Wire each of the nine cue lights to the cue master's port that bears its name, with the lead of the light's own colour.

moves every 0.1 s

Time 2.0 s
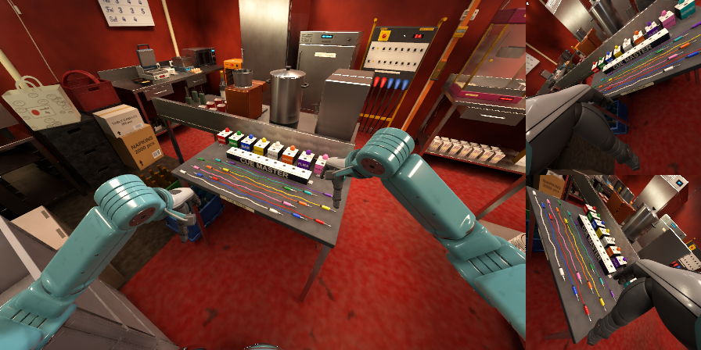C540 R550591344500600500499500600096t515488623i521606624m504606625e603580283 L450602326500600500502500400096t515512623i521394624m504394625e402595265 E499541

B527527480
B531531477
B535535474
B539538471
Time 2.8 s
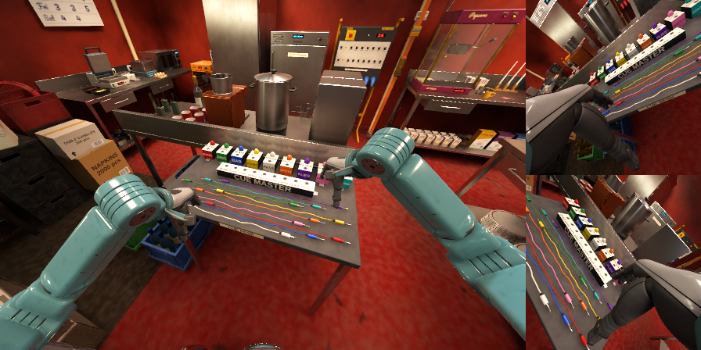C540 R550591344500600500499500600096t515488623i521606624m504606625e604580283 L450602326500600500502500400096t515512623i521394624m504394625e403595263 E499541

B550548463
B551549463
B550548463
B549548464
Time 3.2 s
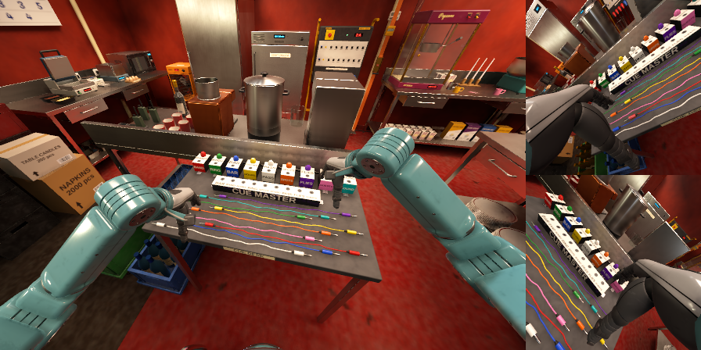C540 R550591344500600500499500600096t515488623i521606624m504606625e602580283 L450602326500600500502500400096t515512623i521394624m504394625e402595267 E499541

B549547464
B547545465
B545543467
B542541469
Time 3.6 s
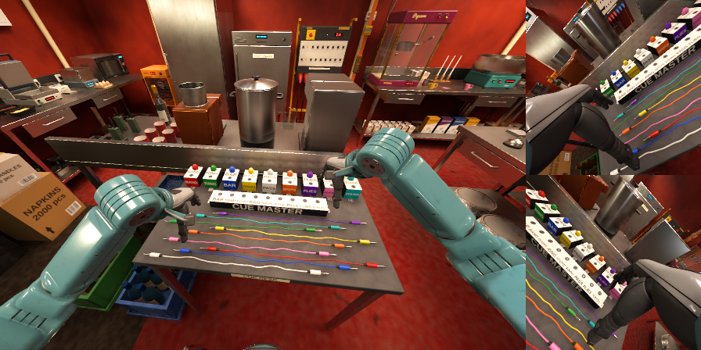C540 R550591344500600500499500600096t515488623i521606624m504606625e604580282 L450602326500600500501500400096t515512623i521394624m504394625e403595263 E499541

B539538471
B535535474
B531531477
B527527479
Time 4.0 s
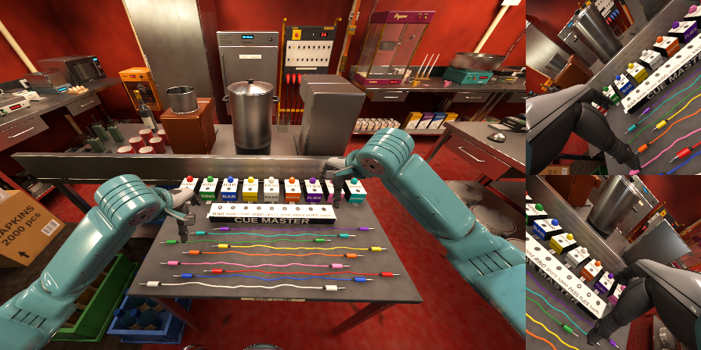C540 R551591344500600500499500600096t515488623i521606624m504606625e603580283 L450602326500600500501500400096t515512623i521394624m504394625e403595264 E499541

B523523482
B518518487
B513513491
B508508494
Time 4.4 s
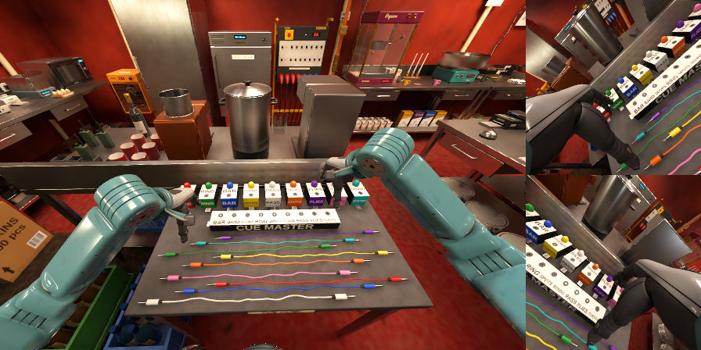C540 R551591344500600500499500600096t515488623i521606624m504606625e602580283 L450602326500600500501500400096t515512623i521394624m504394625e402595266 E499541

hold
hold
hold
E500508
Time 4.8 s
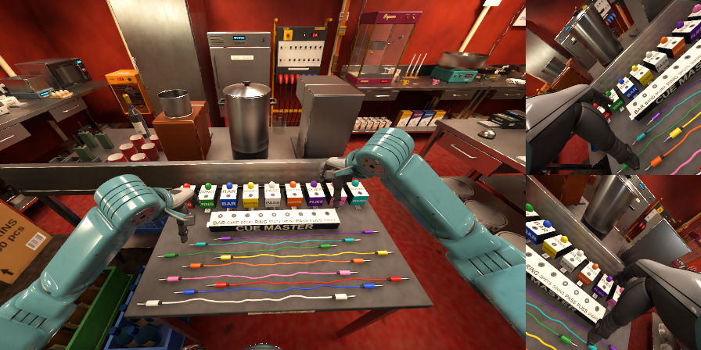C540 R550591344500600500499500600096t515488623i521606624m504606625e602580284 L450602326500600500501500400096t515512623i521394624m504394625e401595267 E499541

E501531
E502558
E503576
E503572
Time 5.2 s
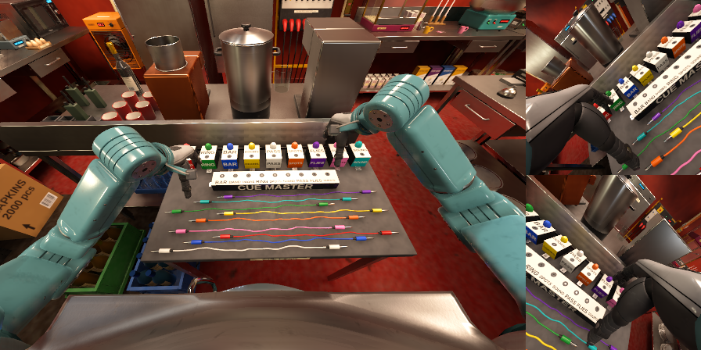C551 R551588347500600500499500600096t515488623i521606624m504606625e602577285 L451598329500600500501500400096t515512623i521394624m504394625e401591270 E500552

E502549
hold
hold
hold
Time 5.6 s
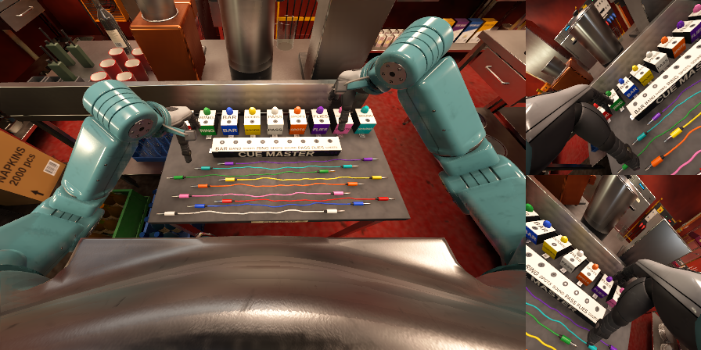C561 R552585349500600500500500600096t515488623i521606624m504606625e603574287 L452596332500600500500500400096t515512623i521394624m504394625e402589273 E500562

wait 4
Li499500500m500507500
Li497500500m500533494
Li495500500m501555473
Li495500500m502551457
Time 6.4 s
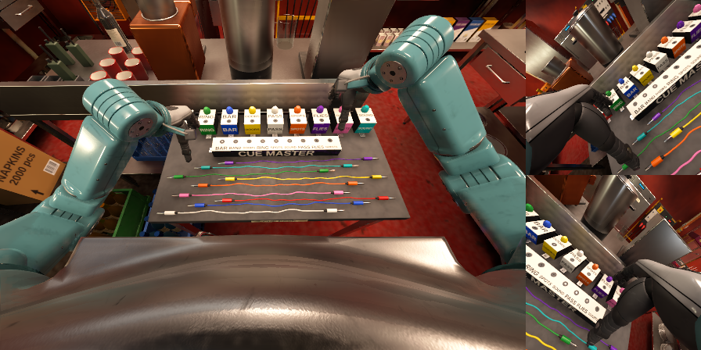C561 R552585349500600500500500600096t515488623i521606624m504606625e603574287 L452596332500600500500500400085t515512623i518395624m505428618e402589273 E500562

Lm501528460
Lm501509479
Lm501503493
Lm500501494
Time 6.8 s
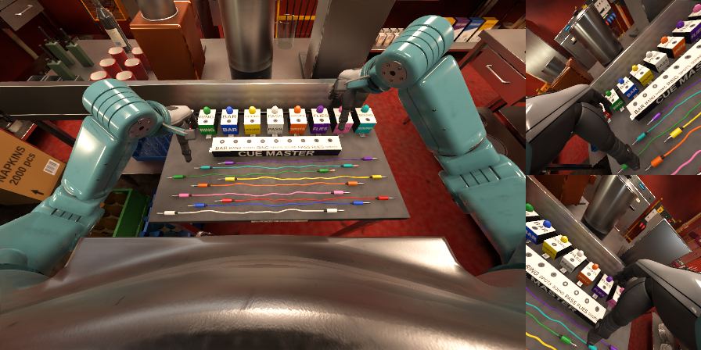C561 R552585349500600500500500600096t515488623i521606624m504606625e603574287 L452596332500600500500500400071t515512623i515395624m506456580e402589273 E500562

Lm500500495
Rm500498500
Ri498500500m500481499
Ri496500500m500456485
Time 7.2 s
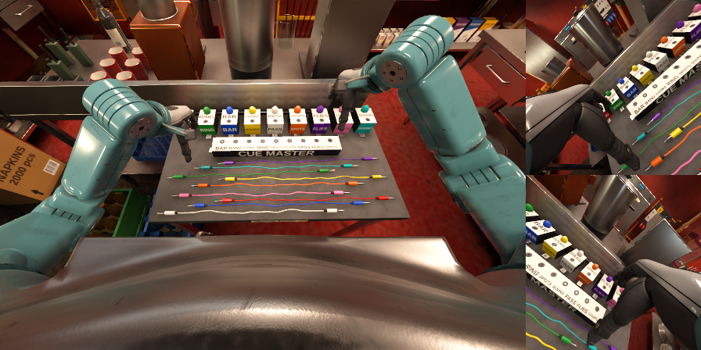C561 R552585349500600500500500600096t515488623i521606624m504605625e603574287 L452596332500600500500500400071t515512623i515395624m506457575e402589273 E500562

Ri495500500m501445462
Rm502458456
Ri498500500m502482468
hold
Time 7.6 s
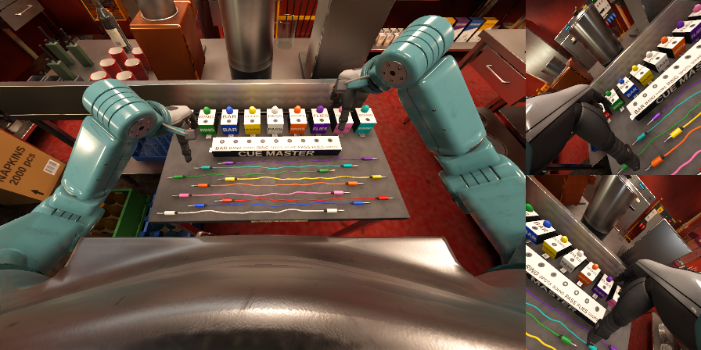C561 R552585349500600500500500600071t515488623i516604624m506544582e603574287 L452596332500600500500500400071t515512623i515395624m506456574e402589273 E500562

Rm500499494
Rm500500496
Rt500501500i500499500 L500500501t500499500i500505501
R504504508500498501500t500506501i499494501 L503500514500502499500t500494502i500512502
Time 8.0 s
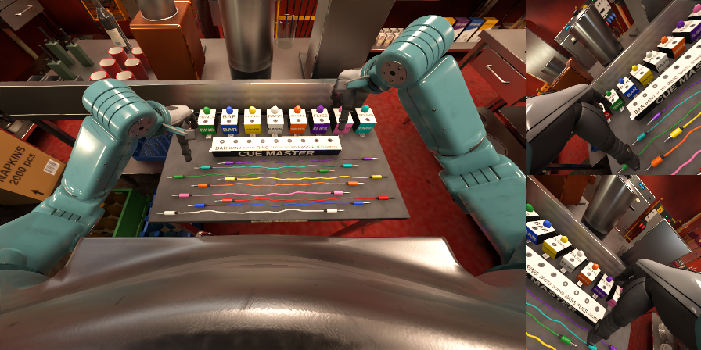C561 R552585349500600500500500600071t515488623i516605624m506544575e603574287 L452596332500600500500500400070t515512623i515396624m506456574e402589274 E500562

R509508519500496502500t500512501i500489501 L508499532500504498500t500488501i500516501
R512512526500494503500t500515501i500485501 L511499543500505497500t500485501i500514500
R513513527500493503500t500513500i500486500 L512499545500505497500i500512500
R512512527500494503500t500512500i500487500 L512499545500505497500t500490499i500512500
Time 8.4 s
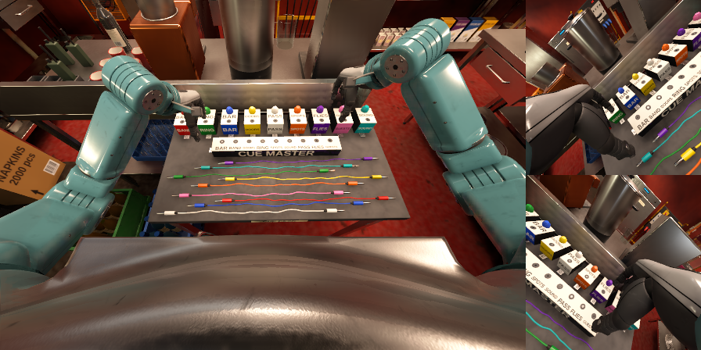C561 R556590358496600499492501600048t515503624i515589625m506544575e604574286 L456596348503600499494499400046t515497625i515414625m506456574e407586282 E500562

R512511527500494503500t500513500i500487500 L512499545500506497500t500488500i500513500
R512511527500494503500t500514500i500487500 L511499546501506497500t500488500i500512500
R512511526500494503500t500511500i500488500 L511499545501505497500t500488500i500512500
R508510518501496502500t500509500i500489500 L508501532501504498500t500490500i500505500
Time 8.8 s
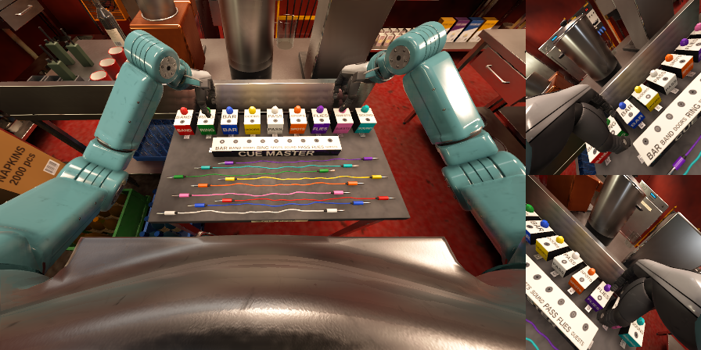C561 R561594369493600498484501599028t515517624i515575625m506544575e603573289 L460595365507600498486499401028t515486624i515427625m506457574e415581292 E500562

R503507507501498501500t500508500i500496500 L504504513t500491500i500505500
R500504501t500501500i500498500 Lt500501500
Rt501513497i502485496m500500498 L499501499t501487497i502517496m500500498
Rt500502500i500498500m500500499 Lt500498500i500501500m500499500
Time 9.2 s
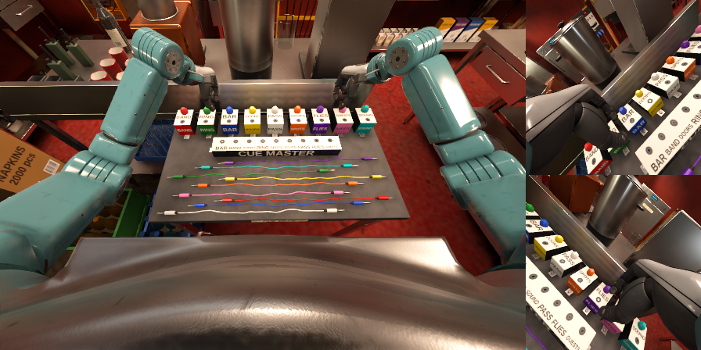C561 R562596372491600498481500598014t515525624i516565625m506544574e602573289 L462596371508600499484500401015t515477624i516437625m506457574e417580294 E500562

Rt500508498i500493498 Lt499496500m500500501
R500500499t499496501i498506502m500500501 Lt499501501m500500501
R499504487500502499500t500498501i499505501 L491505488500498500500
R498510471500505498500i500505501 L478511471500495502500
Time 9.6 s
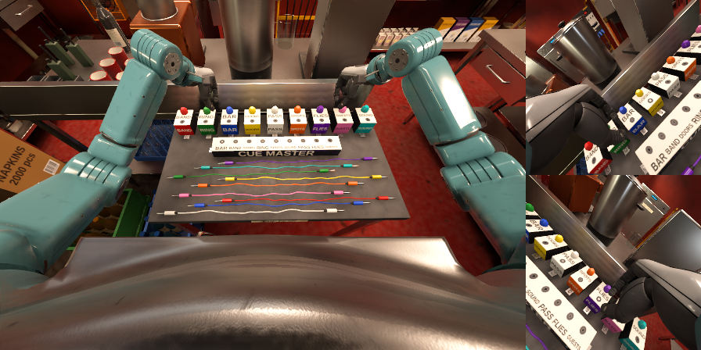C561 R562597370492600499482500598011t515528624i515564625m506544574e603574287 L460597369508600499485500401012t515473624i516435625m506456575e415581292 E500562

R498514461500506497500i500502500 L471514460500494503500
R498515459500506497500 L469514458500494503500
R498515460500506497500 L470515459500494503500
R497516461500506497500 L471517459500494503500
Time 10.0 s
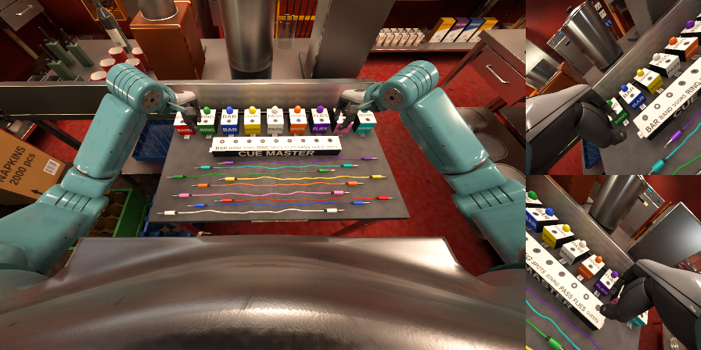C561 R561603353496600500491500600013t515527624i515566625m506544574e609579276 L447603352504600500494501400012t515473624i516434625m506456574e402587276 E500562

R497518461500505496500 L473518459499495504500
R497519461500504495500 L474518460499496506500
R498520461499503493500 L476520461500497507500
R497521462499502492500 L479522461499498507500
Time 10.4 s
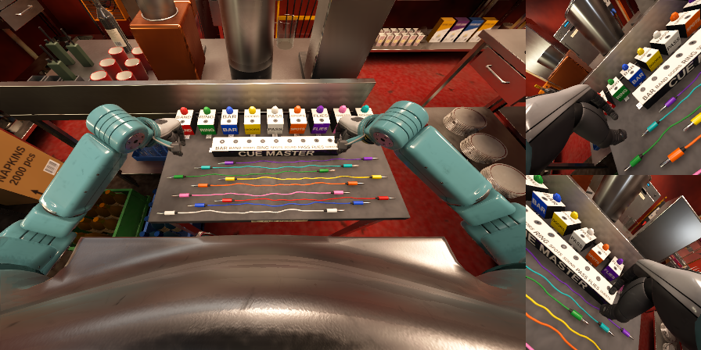C561 R560612336504600500498500600013t515527624i515566625m506544574e612583265 L436612334496600501500501400012t515473624i516434625m506456574e391588258 E500562

R497523462500501492500 L481523461499499508500
R497524462500500491500 L483524461499500510500
R497525463500499489500 L485525462500501511500e485488467
R497526464500499489500 L487526462500501511500e487488469
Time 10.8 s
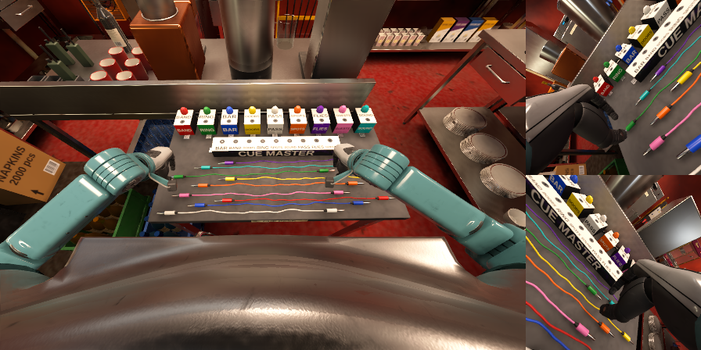C561 R560622320518598501498499600013t515527624i515566625m506544574e613586256 L428622317482598500500500400012t515473624i516434625m506456574e384584242 E500562

R497525467499499490500 L489525466500501510500
R498522471500499491500e496506488 L490522471499501509500
R498517479500499492500 L493517478499501508500
R499513486500499494500 L496513485500501506500
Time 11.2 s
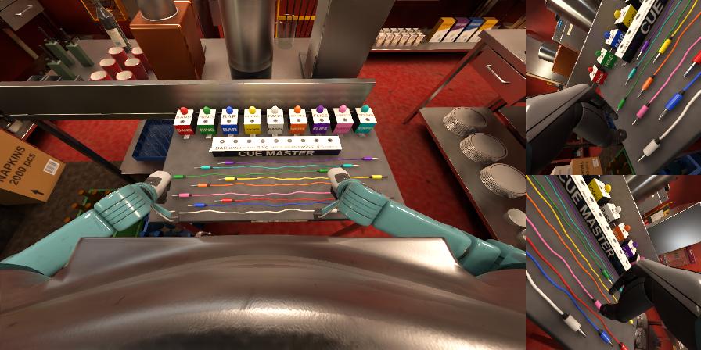C561 R559631308531595502497500600013t515527624i515566625m506544574e611589250 L423631305469595500499500400012t515473624i516434625m506456574e381581232 E500562

R499508493 L498508493
R500505497499500498500 L499505498500500502500
hold
R500501501
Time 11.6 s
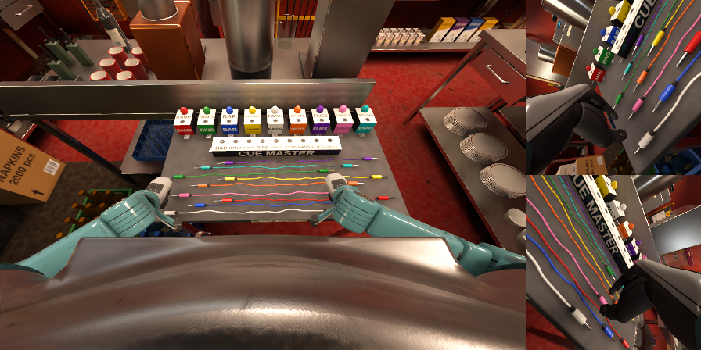C561 R559633305534594501496500600013t515527624i515566625m506544574e610591249 L422633303466594501498500400012t515473624i516434625m506456574e382581230 E500562

L500500500
hold
hold
R499504496501499495500 L501505497500500505500
R498511490501499489500 L502511492500501511500
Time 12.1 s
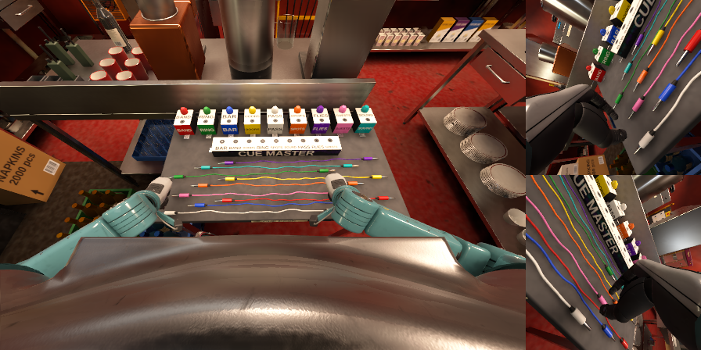C561 R559634305537593502496500600013t515527624i515566625m506544574e609591249 L422634302463593501498500400012t515473624i516434625m506456574e383583230 E500562

R496515486501499485500 L503514489500501515500
R496515486501499484500 L503515489500501516500
R496515488501498485500 L503516490500500516500
R497516490500499486500 L503516491501500515500
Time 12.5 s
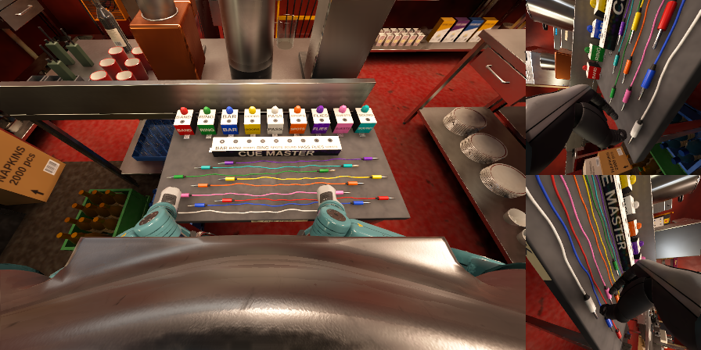C561 R558640299557582504494500600013t515527624i515566625m506544574e601597248 L423640298443582501497500400012t515473624i516434625m506456574e391591228 E500562

R497517492501499486500e480513492 L502517494501501513500
R497518495501499487500e479513487 L502519496500501512500
R498516497500500492500e484509487 L501516498500500508500
R499512499500500497500e491505490 L501511499
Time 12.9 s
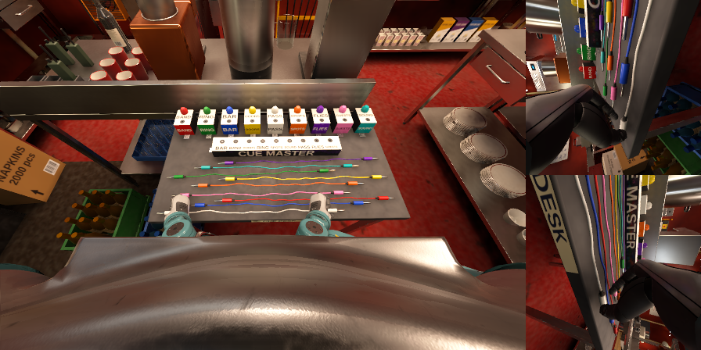C561 R558647297570571505493500600013t515527624i515566625m506544574e593602244 L423647296430571503496500400012t515473624i516434625m506456574e398596228 E500562

R500508500e497502494 L501508500500500501500
R500507500 L500507500
R500504500
hold
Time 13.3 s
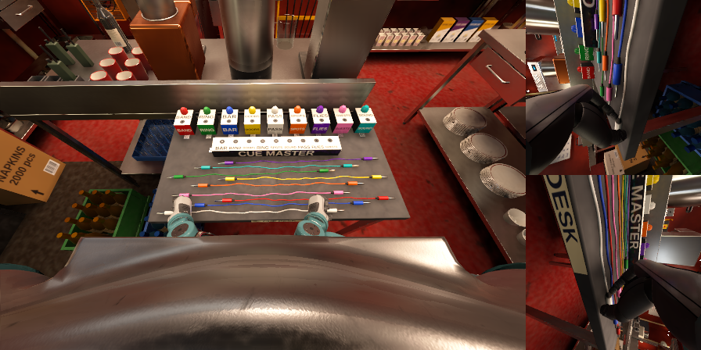C561 R558650297571571505493500600013t514527624i515566625m506544574e592603243 L423649296429570503496501400012t514473624i515435625m506456574e399597228 E500562

hold
R501501501t501505500i500497500 Lt501496500i500503500
R501500502t501506500i500496500 Lt501495500i500504500
R501500502 L499500500i500505500
Rt501505500i501496500 Lt501495500i501506500
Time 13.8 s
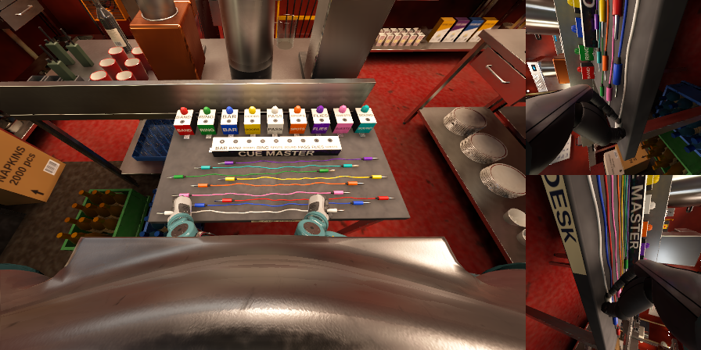C561 R558650297571571505493500600007t514532624i515563625m506544574e592603243 L423649296429570503496500400007t515469624i515437626m506456574e399596228 E500562

Rt501505500i501496500 Lt501496500i501506500
Ri500496500 Lt500496500i501506500
R500501500t500505500i500495500 L500501499t500500499i500504500
Rt500503499i500497499 Lt500496499i501506498m500500499
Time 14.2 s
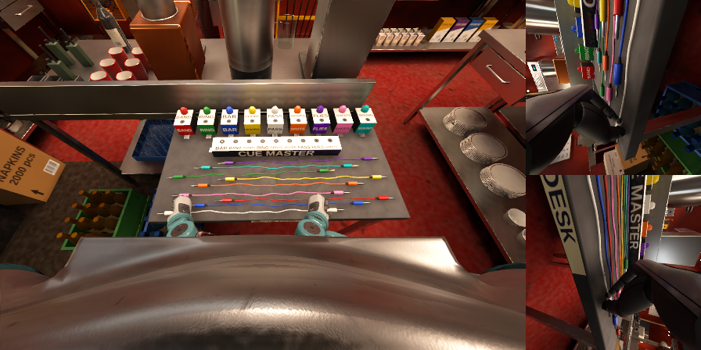C561 R558649298571571505493500600002t515535625i515561626m506544574e592603243 L423649296429570503496500400003t515467624i515441627m506456574e399596228 E500562

Rt501507498i501494498m500500498 Lt501491497i502510496m500500497
Rt502511496i502489496m500500497 Lt501488496i502512495
Rt502512496 Lm500500497
R499495501500500501500i502488496m500500497 L500495502499500499500t501488497m500500497
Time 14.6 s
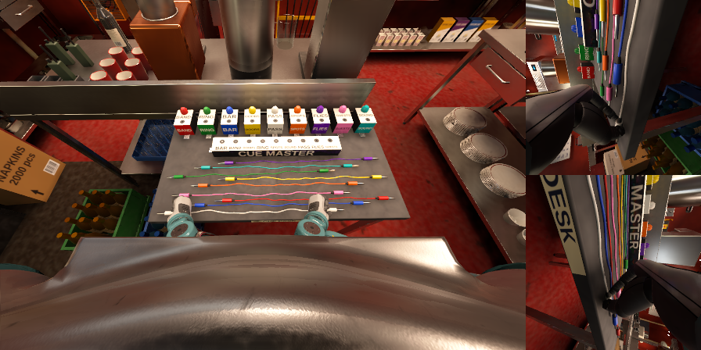C561 R558649298571571505493500600001t515537624i516560625m506544572e592603243 L423649296429570503496500400001t515466624i516442625m506456571e399596228 E500562

R498485505500500503500m500500497e499500495 L501485505499500497500i502512496m500500497
R499475513499501505500t501508498i501491498m500500497e499500497 L502475512500499495500t501492498i501508498m500500497
R501468521499502507500t501505499i501494499m500500497 L503468521500498492500t501495499i501505499m500500497
R504464530500504509500i501494498m500500497 L504464531500496491500m500500497e500503523
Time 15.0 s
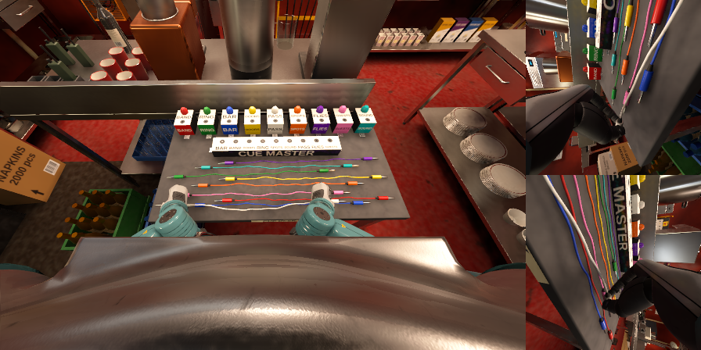C561 R557640303565576504494500600001t515536625i516560626m506544568e592603244 L424640301435576501498500400002t515466624i516442626m506456568e397596231 E500562

R507463537500506510500t501508498i501493498m500500497 L506463537500494489500e507507531
R509463540500507511500t501509497i501492497m500500497 L508463540501493488500e514509535
R509462539500508512500t501508497i501493498m500500497 L509463540501493488500t500494498e518509538
R509463539501508513500t501506498i501495498 L510463539501493488500e521507541
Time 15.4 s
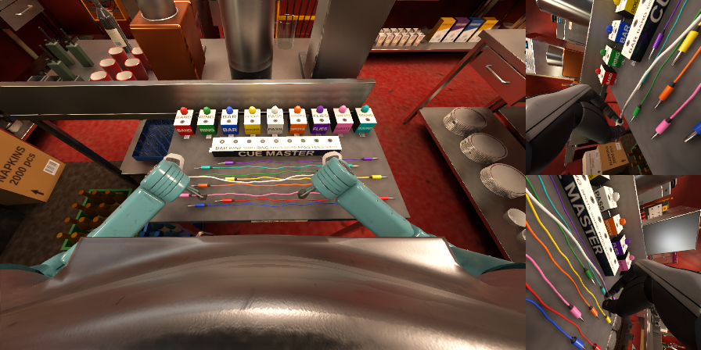C561 R561622321550587497506500600001t515536624i516560625m507544564e591602255 L428622319451587496509500400002t515466624i516442626m506456566e402599246 E500562

R509465539502507513500t500506498m500500501 L512465538501493488500e523505542
R509468538502507513500 L514468538502493487500e525502542
R508469537502507514500 L516470538503492486500e527499541
R507471536503507514500 L519471537504493486500e528495540
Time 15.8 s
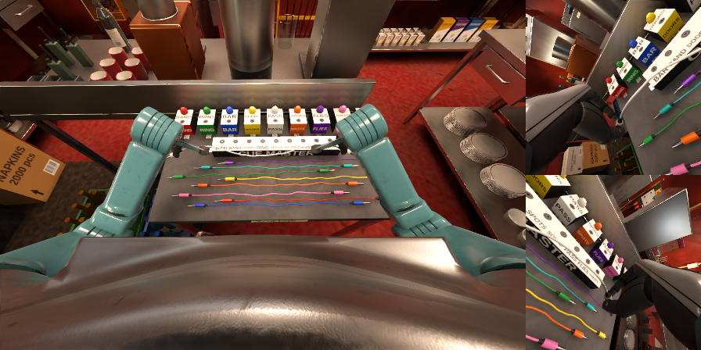C561 R564609337530595495517500599001t515536624i516561625m507544566e588599267 L435609335470595494520500402002t515466624i516442626m506456566e413600264 E500562

R507473536503507515500 L522472537504493485500
R506475535504507515500e496487525 L524475536504493484500t501493498i501507498
R505477534505507516500e497487523 L527477535505493484500t501494499i501505498
R504480532505506516500i501494498 L530480533506494484500t501493498i501506498e517486528
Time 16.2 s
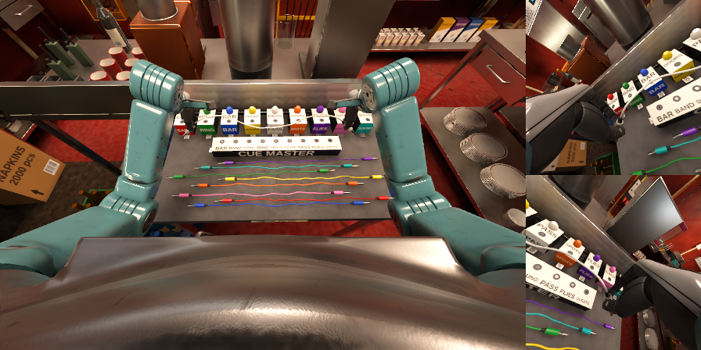C561 R565598352507600498527500596001t515536624i516561625m507544566e585594278 L448598351494600498530500405002t515466624i516442626m506456566e426596279 E500562

R502484529505505516500 L532484532506495484500t501492498i501507498m500499499e504482526
R500487525506505516500i500494499 L533487531506495484500t501491497i501509497m500499498e500481522
R499491521506504516500t501505499 L535491529506495484500t501490497i501510497m500499498e500483519
R497494518506503516500 L538494528507496484500t501489497i501511496m500500498e499485516
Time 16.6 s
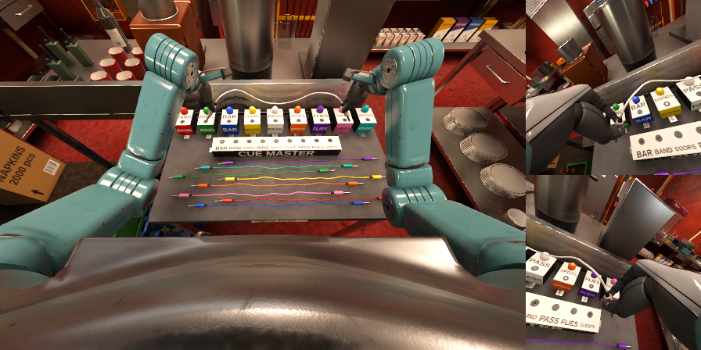C561 R564593363482598506533500594002t515536624i515561626m507544566e582592283 L464593365517598506537500407002t515466624i516442626m506455564e428588290 E500562

R495498515506502516500i501494498 L540498527507496484500t501488497i502512496e499487513
R493501511506501516500 L541502526507497483500e500488511
R492504507506500516500t501506498 L543505524508497483500t501488496e502490509
R490508505506500516500 L543509522508498484500e504492508
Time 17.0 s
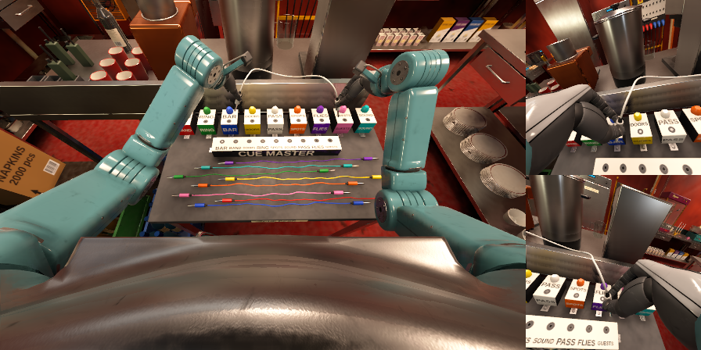C561 R560594368459590514534500594002t515536624i516560625m507544566e578594281 L483593376539590518542500409001t515465624i516442626m506455563e429583296 E500562

R489512503506499515500e496512484 L543512521508499485500e513498504
R488517501506499514500e502512480 L539516519507499486500e521505498
R489522499505500513500e506511477 L535521515506499487500e522509494
R489530496504500511500e501512476 L529526512506499489500
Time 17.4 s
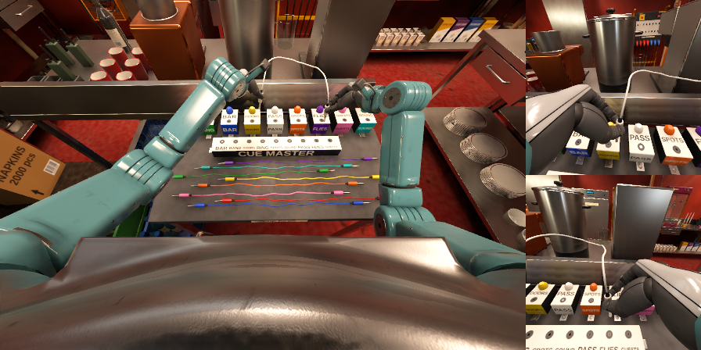C561 R554602369442579521533500594002t515536624i516560625m507544566e578599273 L499600385556579526543500410001t516465624i516442626m506455563e436583296 E500562

R488536495503499509500e497513475 L523531510505499491500
R489539494503499507500e502510476 L516535507504500493500
R490539494502500505500e503508478 L511534504503500495500
R493534495501500504500 L508529502502500497500
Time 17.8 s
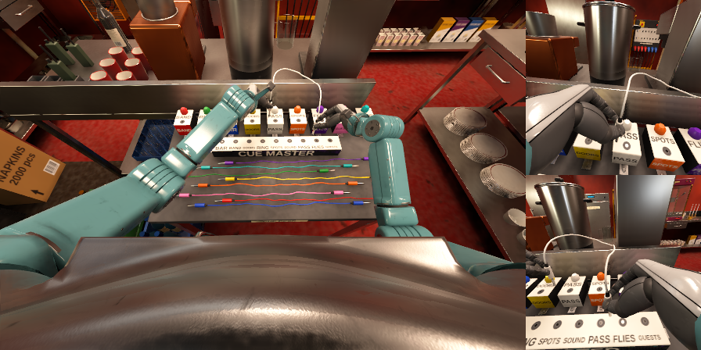C561 R549618366435572523533500595002t515536624i516560625m507544566e578604263 L506613388563572530543500410001t515465624i516442626m506455563e442587293 E500562

R495525497 L505521501502500498500t501492498i501508497
R497515498501500501500 L502514500t500496498i500505498
Lm500500501
R500501500 L500501500t501495499m500500502
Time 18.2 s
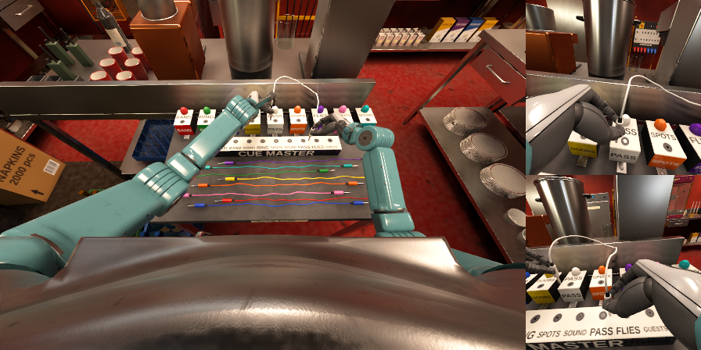C561 R548623366433571523533500595002t515536624i516560625m507544566e577605260 L507618388564571531543501410003t515467624i516442625m506455564e444588291 E500562

hold
R500500500
hold
R499500500 L501500500
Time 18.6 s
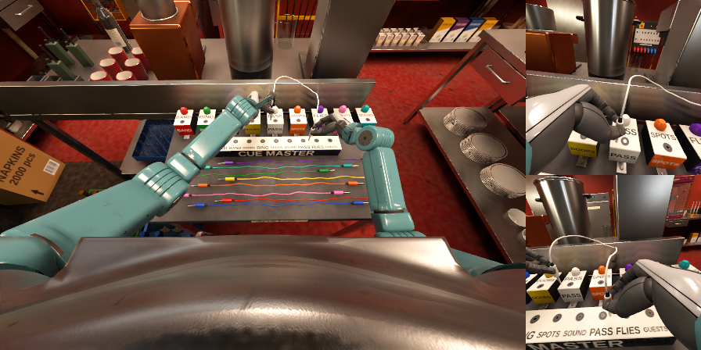C561 R548623366433571523533500595002t515536624i516560625m507544566e577605260 L507618388563571531543501410002t516466625i516442625m506455565e445588291 E500562

R493502502501500500500 L507502503502500499500
R488504504503500499500e497501500 L512504505505500498500e508497502
R488505504504500499500e501500499 L512505505505500498500e507496503
R492506502e503500499 L508506503503500499500e505497503
